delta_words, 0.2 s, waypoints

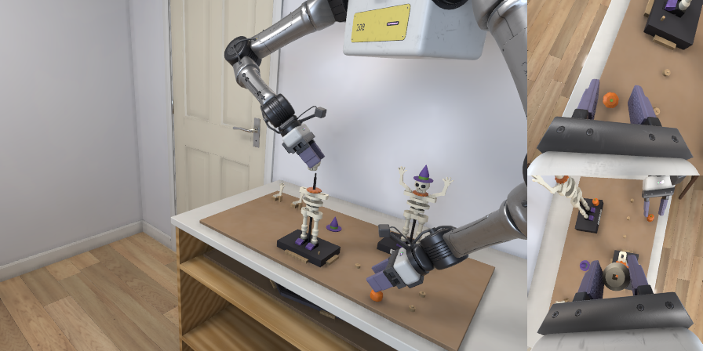R 160 263 954, 65 72 -25, -37 1 -93, 39. L 304 493 732, -62 70 35, 49 0 87, 47. Base. Camera 1366, 2 32 95, 100 -5 0

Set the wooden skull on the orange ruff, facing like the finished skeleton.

R right 10 down 4 near 3 ccw 1 close 10 L right 0 B500500500
